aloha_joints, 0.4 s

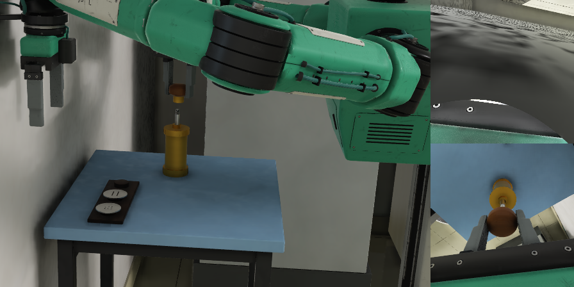R joints 91 35 -78 119 -83 100 -162, 469 -104 195, 0 0 -100, 91 -41 0, 42. L joints 108 51 -95 85 101 -99 35, 640 353 260, 0 0 -100, 0 -100 0, 110. Torso joints 543. Camera 335 1450 557, 3 -95 -30, -100 -4 4
[1.891, 0.882, -1.667, 1.492, 1.761, -1.736, 0.617, 1.00, 1.593, 0.614, -1.363, 2.072, -1.454, 1.753, -2.819, 0.38, 0.543]

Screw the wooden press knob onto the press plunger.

[1.891, 0.882, -1.667, 1.492, 1.761, -1.736, 0.617, 1.00, 1.578, 0.612, -1.373, 2.073, -1.474, 1.742, -2.818, 0.29, 0.543]
